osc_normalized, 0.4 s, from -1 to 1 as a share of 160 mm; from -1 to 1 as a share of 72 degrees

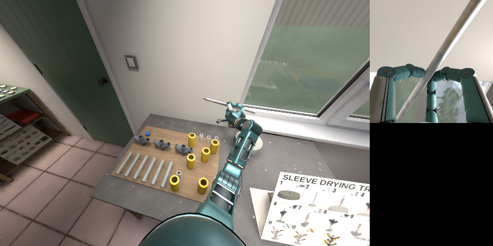R 763 -179 252, 98 10 16, -12 -32 94, 9, tips 0 -23 137, 8 5 133, -6 3 135. Base. Head 8 43. Camera 113 12 672, 72 10 -68, 14 -99 0

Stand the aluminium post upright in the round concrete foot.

[-0.137, -0.476, 0.056, 0.444, -0.045, -0.210, 1.00, 0.000, 0.000, 0.000, 0.000, 0.000, 0.000, 0.000, 0.000, 0.000, 0.000, 0.000, 0.000, 0.000, 0.000]
